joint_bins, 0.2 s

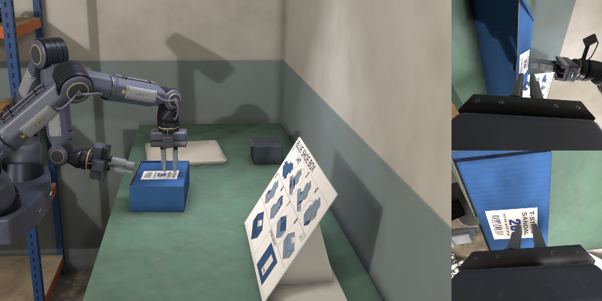R joints -20 56 8 60 -26 74 -52, 575 -4 912, 0 0 -100, 100 -6 0, 22. L joints -56 57 -15 134 43 -76 86, 450 4 909, 98 -7 -20, 20 -2 98, 12. Torso joints 460. Base. Camera 640 -1709 1517, 6 95 -31, 100 -6 0

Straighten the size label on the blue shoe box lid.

125 114 128 153 128 119 137 65 127 121 129 129 131 136 122 28 128 128 128 128
